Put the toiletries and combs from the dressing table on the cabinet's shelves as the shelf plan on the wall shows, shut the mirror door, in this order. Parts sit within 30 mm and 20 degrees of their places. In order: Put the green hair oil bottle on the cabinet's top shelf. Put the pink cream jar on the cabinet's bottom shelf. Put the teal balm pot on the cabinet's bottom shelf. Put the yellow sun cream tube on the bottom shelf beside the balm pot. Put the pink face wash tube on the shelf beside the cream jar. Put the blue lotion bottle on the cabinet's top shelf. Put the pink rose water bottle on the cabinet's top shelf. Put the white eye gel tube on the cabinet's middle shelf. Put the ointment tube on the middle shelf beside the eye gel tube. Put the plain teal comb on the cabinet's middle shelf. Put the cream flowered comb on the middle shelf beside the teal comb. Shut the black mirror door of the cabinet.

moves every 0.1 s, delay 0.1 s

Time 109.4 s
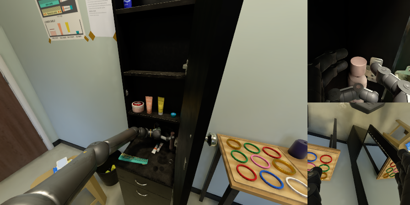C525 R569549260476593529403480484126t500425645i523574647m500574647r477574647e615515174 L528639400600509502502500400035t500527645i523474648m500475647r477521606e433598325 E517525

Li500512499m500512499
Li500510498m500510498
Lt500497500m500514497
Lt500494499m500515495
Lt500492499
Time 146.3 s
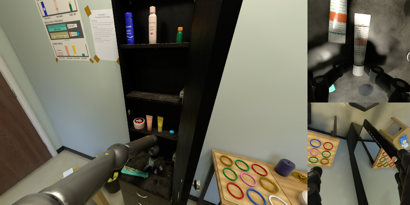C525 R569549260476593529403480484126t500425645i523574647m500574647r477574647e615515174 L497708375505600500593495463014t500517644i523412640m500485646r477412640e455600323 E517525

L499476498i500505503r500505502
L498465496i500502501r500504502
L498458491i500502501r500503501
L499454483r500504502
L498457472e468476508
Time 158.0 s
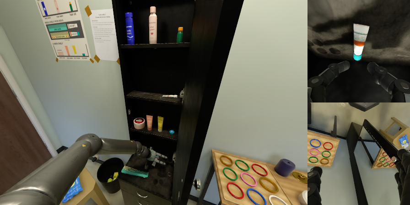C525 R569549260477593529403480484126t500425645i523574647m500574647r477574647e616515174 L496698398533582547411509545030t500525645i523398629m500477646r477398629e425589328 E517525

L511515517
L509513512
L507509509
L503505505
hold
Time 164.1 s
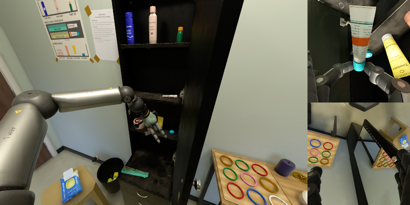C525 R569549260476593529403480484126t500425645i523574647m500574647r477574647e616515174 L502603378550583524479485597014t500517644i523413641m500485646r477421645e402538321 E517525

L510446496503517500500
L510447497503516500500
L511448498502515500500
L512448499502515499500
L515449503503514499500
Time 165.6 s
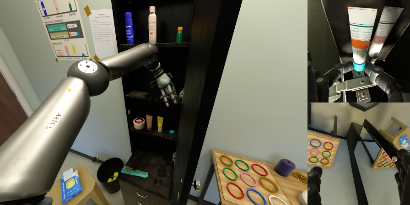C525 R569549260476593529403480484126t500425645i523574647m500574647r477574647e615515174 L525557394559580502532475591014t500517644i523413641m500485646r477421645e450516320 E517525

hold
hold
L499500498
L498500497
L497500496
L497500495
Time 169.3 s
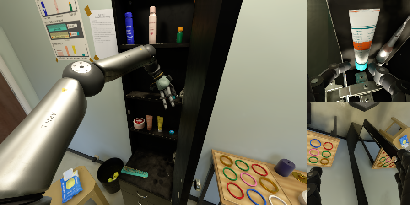C525 R569549260476593529403480484126t500425645i523574647m500574647r477574647e615515174 L524560393560580502532474591030t500526645i523402633m500478645r477400632e446517321 E517525

L497498498m500491503
L491491495i500496496
L483483492
L474476489i500498498m500501500
L469475487m500506499
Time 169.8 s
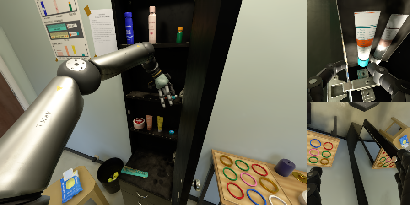C525 R569549260476593529403480484126t500425645i523574647m500574647r477574647e615515174 L521556391559580502532474591037t500525645i523398630m500470648r477398630e442515320 E517525

L467480486
L468487487m500505499
L471492488
L478496490
L488498494
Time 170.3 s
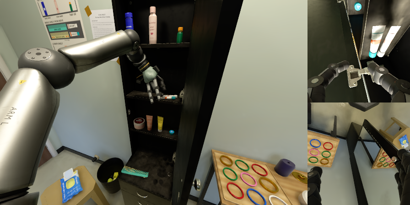C525 R569549260476593529403480484126t500425645i523574647m500574647r477574647e616515174 L505547385560580502532474591031t500525645i523397629m500476647r477398629e428509315 E517525

hold
hold
hold
Lt500501501m500499500
Lt500510504m500490503
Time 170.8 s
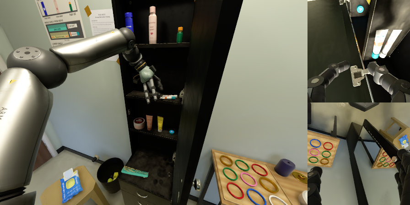C525 R569549260476593529403480484126t500425645i523574647m500574647r477574647e615515174 L502547384560580502532474591031t500525645i523397629m500476647r477398629e424509314 E517525

Lt500528505m500473504
Lt500540502m500459501
Lt500542497m500460497
Lt500530495m500473495
hold
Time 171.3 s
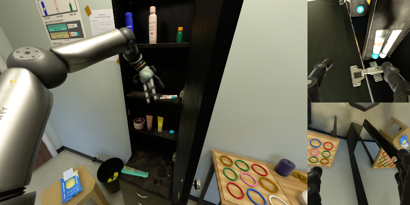C525 R569549260476593529403480484126t500425645i523574647m500574647r477574647e616515174 L502547384560580502532474591101t500558649i523397629m500439650r477398629e425509314 E517525

Lt500508497
hold
L495500497500499501500t500500499m500502500
L485501493500499502500t500495499m500506500
L473503488500499503500t500492500m500509500
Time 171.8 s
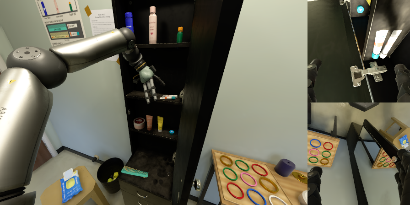C525 R569549260476593529403480484126t500425645i523574647m500574647r477574647e616515174 L502547383559581502532475591126t500574645i523397629m500427646r477398629e424509314 E517525

L463510484500498504500t500490500m500511500
L460519483499497505500t500490500m500511500
L464530484499497506500t500491500m500511500
L472541486498498508500t500493500m500511500
L480547488498497508500t500494500m500511500
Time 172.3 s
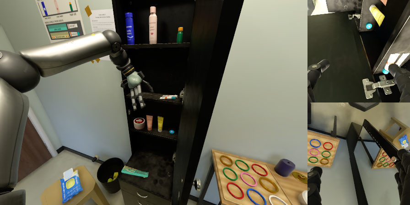C525 R569549260476593529403480484126t500425645i523574647m500574647r477574647e616515174 L484556376552585504530478593101t500561645i523397629m500443647r477398629e407512310 E517525

L486550491498497509500t500494500m500512498
L490550492499497509500t500493499m500512493
L493551493499496509500t500492499m500512489e497512506
L494551493499496509500t500491499m500511486
L494551494498497510500t500491497m500504493
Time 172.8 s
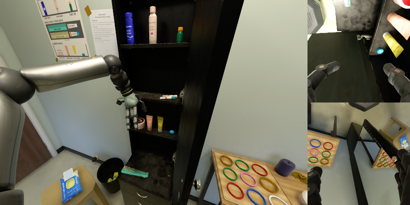C525 R569549260476593529403480484126t500425645i523574647m500574647r477574647e616515174 L477583372538592504527485595073t500552645i523397629m500462641r477398629e400520312 E517525

L495551494498497510500t500490494m500503495
L495553494499497509500t500490491m500501498
L495552494499497509500t500491489e511513512
L495551494499497509500t500496493e515512513
L495551494499497509500t500498494e516514514
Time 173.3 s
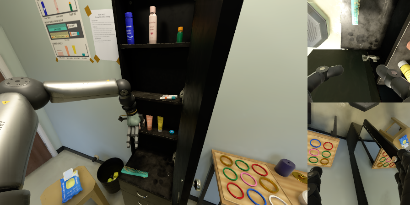C525 R569549260476593529403480484126t500425645i523574647m500574647r477574647e616515174 L473612369521598503523493597051t500538637i523397629m500468631r477398629e404527318 E517525

L494552494499497509500t500498496e517520516
L495552495499498508500e514528516
L495552495499498507500t500500503i500502502m500504499r500501501
L494552495500498506500t500500501i500500501m500500499r500499500
L493551495500499506500t500500499m500499500
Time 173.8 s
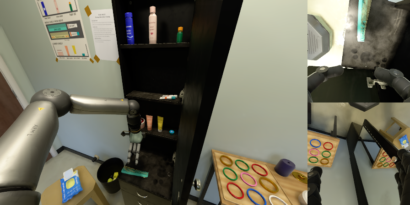C525 R569549260476593529403480484126t500425645i523574647m500574647r477574647e616515174 L470640366505600501519498598047t500534630i523398629m500469631r477398629e412539326 E517525

L492552496500499504500t500499498m500498500
L491552498500499503500t500499498e506533507
L488551501i500499499e502536505
L486550503
L483545507
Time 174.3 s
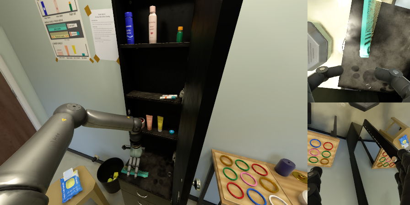C525 R569549260476593529403480484126t500425645i523574647m500574647r477574647e615515174 L466669365497600500518501598047t500533629i523399631m500468631r477398630e416556330 E517525

L483540509i500498498e500530499
L483532511e499527498
L485523510e500519498
L491511505
L497503500
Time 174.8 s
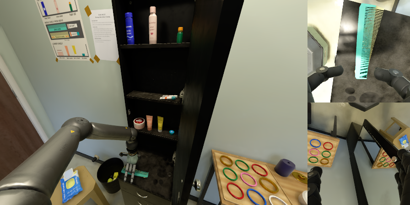C525 R569549260476593529403480484126t500425645i523574647m500574647r477574647e616515174 L457689370497600500518501598047t500533629i523399631m500468631r477398630e417570330 E517525

L500499499
hold
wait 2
L500499500
hold
hold
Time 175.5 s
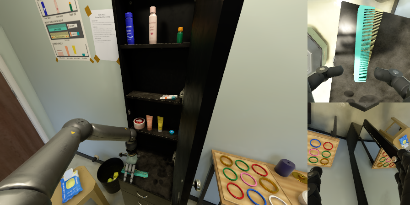C525 R569549260476593529403480484126t500425645i523574647m500574647r477574647e616515174 L456690371497600500518500598047t500533629i523399631m500468631r477398630e417571330 E517525

L502514502
L504528504501499499500
L504533504
L503530505
L502525503
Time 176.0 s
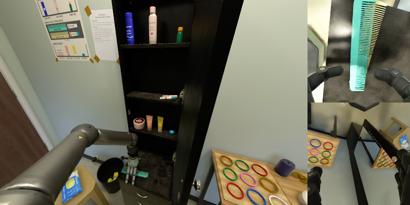C525 R569549260476593529403480484126t500425645i523574647m500574647r477574647e616515174 L458701372498600501517500599047t500533629i523399631m500468631r477398630e422578330 E517525

L501519502
L500510501
hold
L500499499
hold
hold
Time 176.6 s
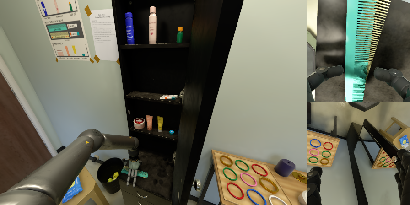C525 R569549260476593529403480484126t500425645i523574647m500574647r477574647e616515174 L458708374498600501517499599047t500533629i523399631m500468631r477398630e427584330 E517525

L499501500
L499503499
L500505499
L500505499
L500504499
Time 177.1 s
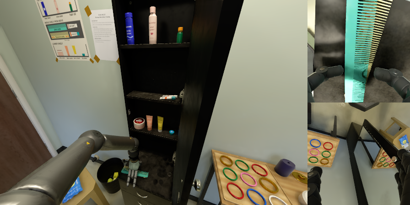C525 R569549260476593529403480484126t500425645i523574647m500574647r477574647e616515174 L458710374498600501517499599047t500533629i523399631m500468631r477398630e427586329 E517525

L500504499
L500504500
L499504500
L499504499
L500499499
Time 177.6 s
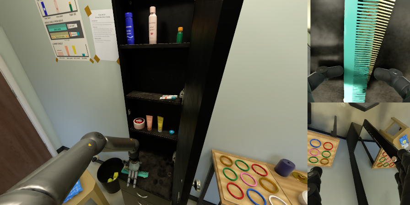C525 R569549260476593529403480484126t500425645i523574647m500574647r477574647e616515174 L458713374498600501517499599047t500533629i523399631m500468630r477398630e429588329 E517525

Lt500500501m500500501
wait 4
Lt500500499
L499500499
hold
hold
hold
Lm500500501
hold
hold
Lt500499500i500498498m500502500
Lt500496500m500505500
hold
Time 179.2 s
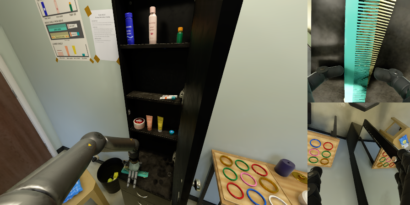C525 R569549260476593529403480484126t500425645i523574647m500574647r477574647e616515174 L458712374498600501517499599046t500533628i523399631m500469630r477398630e429588329 E517525

Lt500494500m500505500
L500500500t500494500m500505500
Lm500505500
Lt500501500i500498498m500502500
Lt500499499i500501500m500505498r500501501
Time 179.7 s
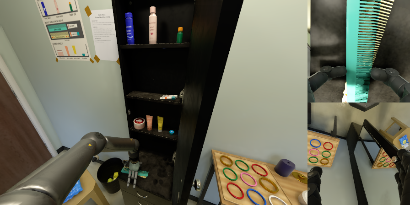C525 R569549260476593529403480484126t500425645i523574647m500574647r477574647e616515174 L458712374498600501517499599036t500528629i523400631m500474631r477398630e429588329 E517525

L499501499i500504503r500505504
Lt500497499i500505504m500506498r500507506
Li500503503m500505499r500507506
Lt500497499i500501501r500506505
Li500501500
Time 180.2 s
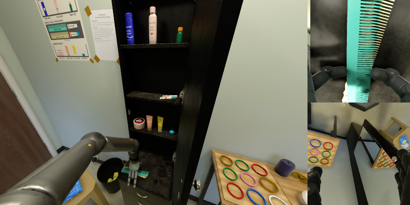C525 R569549260476593529403480484126t500425645i523574647m500574647r477574647e616515174 L458713374498600501517499599035t500528628i523407638m500475630r477405636e429588329 E517525

hold
hold
L500497499i500505503
L500494500i500507504
L500490500
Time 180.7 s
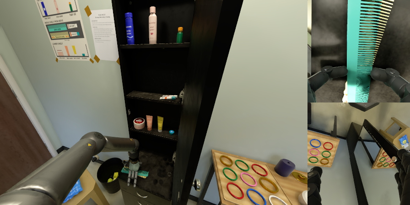C525 R569549260476593529403480484126t500425645i523574647m500574647r477574647e616515174 L458712374498600501517499599034t500528628i523411639m500476630r477409638e429588329 E517525

L499489499t500496499i500505503m500505499
L499492499
hold
hold
hold
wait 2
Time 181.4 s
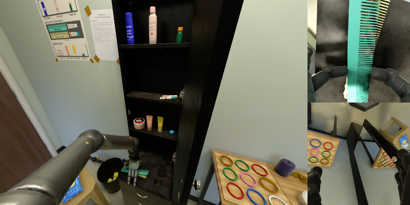C525 R569549260476593529403480484126t500425645i523574647m500574647r477574647e616515174 L458709374498600501517499599034t500528629i523417643m500476630r477409639e427585329 E517525

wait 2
L499491499
L499480499
L500467500
L501458500
L502450502
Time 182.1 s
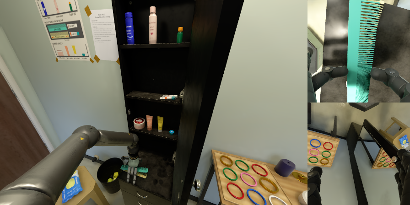C525 R569549260476593529403480484126t500425645i523574647m500574647r477574647e616515174 L458699373498600501517499599034t500528629i523417643m500476630r477409639e423580330 E517525

L503446502
L503445502
L504445502e494467500
L505445502
L506444503
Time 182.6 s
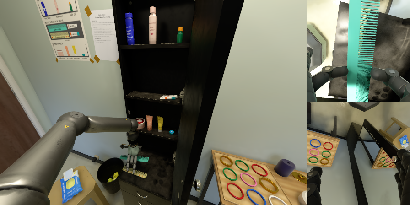C525 R569550260476593529403480484126t500425645i523574647m500574647r477574647e616516174 L460671375498600501517499599034t500528629i523417643m500476630r477409639e416563330 E517525

L505446503499498500500
L505445503499496500500
L505445503498493499500e504472497
L506445503498491499500e509466496
L505445503498489499500e513463495
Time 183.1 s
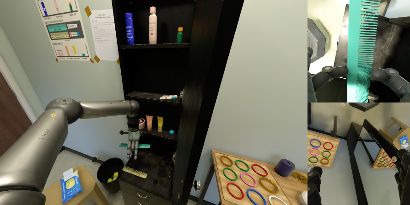C525 R569550260476593529403480484126t500425645i523574647m500574647r477574647e616515174 L464641377500600500509500600034t500528629i523417643m500476630r477409639e414547329 E517525

L505445503498489499500e514463494
L505446503498489500500e516464492
L506445503499490500500e518463490
L505446503501492500500e516465488
L505445502503495500500e515464485
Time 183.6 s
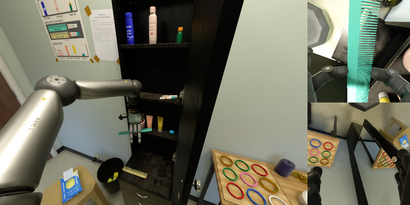C525 R569549260477593529403480484126t500425645i523574647m500574647r477574647e616515174 L467611379501600497490503599034t500528629i523417643m500476630r477409639e420527324 E517525

L505446502504499501500e515467483
L505445502506502501500e514470484
L505446503508506501500e511473483
L506447505509509500500e511470479
L506448508510512500500e512472478
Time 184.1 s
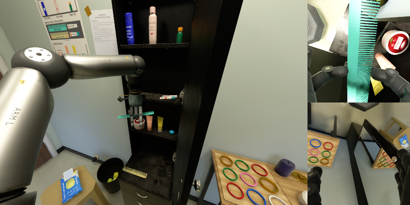C525 R569549260476593529403480484126t500425645i523574647m500574647r477574647e616515174 L470582381501600509493491599034t500528629i523417643m500476630r477409639e426509315 E517525

L507450513512514501500
L508456521512515501500
L509464530511515500500
L509478539510514500500
L508490543510513500500
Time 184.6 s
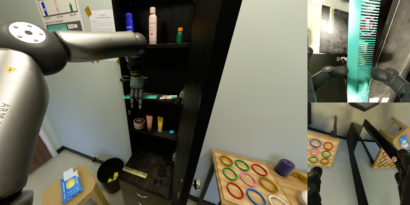C525 R569549260476593529403480484126t500425645i523574647m500574647r477574647e616515174 L475559394505596528519472594034t500528629i523417643m500476630r477409639e434499307 E517525

L507498541508510500500e520519518
L506502534506507499500e520522519
L504507524e518521516
L502509515e514518513
L500506506e508511508
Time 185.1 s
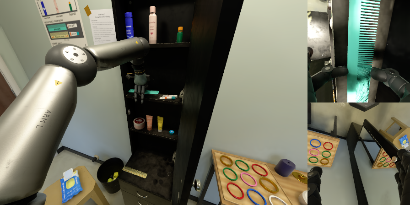C525 R569549260476593529403480484126t500425645i523574647m500574647r477574647e616515174 L479559412510593536531463588034t500528629i523417643m500476630r477409639e445508314 E517525

hold
hold
hold
L499499499
hold
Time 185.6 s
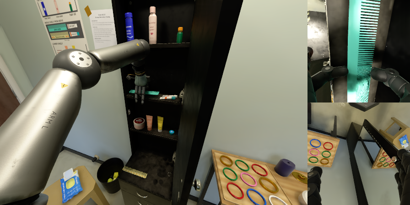C525 R569549260476593529403480484126t500425645i523574647m500574647r477574647e616515174 L479560413510593536531462587034t500528629i523417643m500476630r477409639e447510316 E517525

L499500498
L498500496
L497500495
L497500494
L497501495
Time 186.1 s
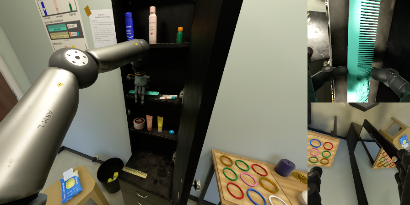C525 R569549260476593529403480484126t500425645i523574647m500574647r477574647e616515174 L478561412510593536531462587034t500528629i523417643m500476630r477409639e445509316 E517525

L498503497
L499504499
L499505499
L499505499
L498505498
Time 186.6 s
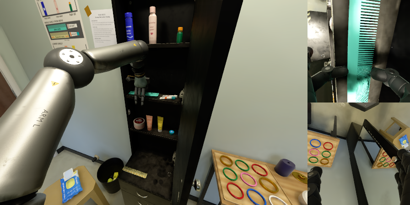C525 R569549260476593529403480484126t500425645i523574647m500574647r477574647e616515174 L478563411510593536531462587033t500528629i523417643m500477630r477409639e442509316 E517525

L499499499
L499498500t500495498i500501500m500502501
hold
hold
hold
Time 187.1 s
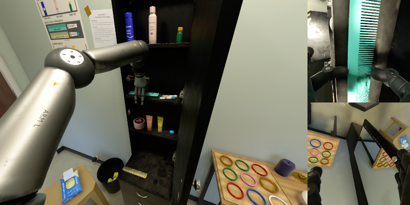C525 R569549260476593529403480484126t500425645i523574647m500574647r477574647e616515174 L478562412510593536531463588033t500528629i523418643m500477630r477409639e442509316 E517525

hold
Lt500498499m500502500
Lt500501500m500501500r500499500
Lm500499500
Lt500501500
Lt500501500m500498500r500500501
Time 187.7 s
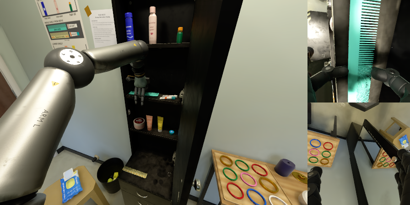C525 R569549260476593529403480484126t500425645i523574647m500574647r477574647e616515174 L478562412510593536531463588034t500529629i523418643m500476630r477410639e442509316 E517525

Lt500502500m500498500r500502501
Lt500505500i500499499m500493500r500499500
Li500489494m500491500r500494496
Lt500503500i500485491m500490501r500490493
Li500485490m500491501r500493495
